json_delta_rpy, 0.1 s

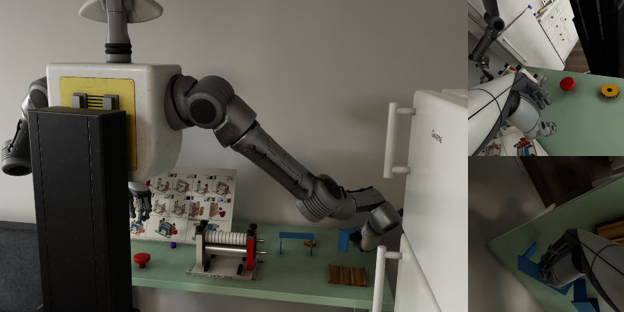R 682 -542 89, 80 59 -10, -5 -10 -99, 0, tips 17 42 133, 25 57 135, 9 54 135, -11 52 131. L 406 199 133, 1 0 -100, 34 94 0, 36, tips 14 -25 134, 26 -77 136, 6 -77 135, -11 -43 71. Base. Camera -944 -721 707, 91 37 -21, 38 -93 1

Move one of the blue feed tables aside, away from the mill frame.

{"right": {"position": {"x": 0.1, "y": 0.5, "z": -0.5}, "rotation": {"roll": 0.1, "pitch": -0.2, "yaw": -0.1}, "middle": {"middle_x": -0.6, "middle_y": 0.1, "middle_z": -0.9}}}
